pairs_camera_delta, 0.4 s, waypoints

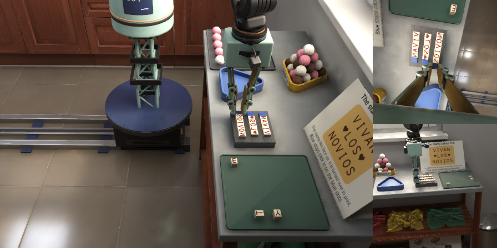R 159 -55 1092, -1 74 67, -100 0 -2, 19. Base. Camera 751, 1 -73 -68

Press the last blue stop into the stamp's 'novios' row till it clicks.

position x=+0 y=+0 z=+0 rotation rx=+0.4 ry=-0.7 rz=-0.1 grip=+15 | base forward=+0 left=+0 turn_left=+0.0
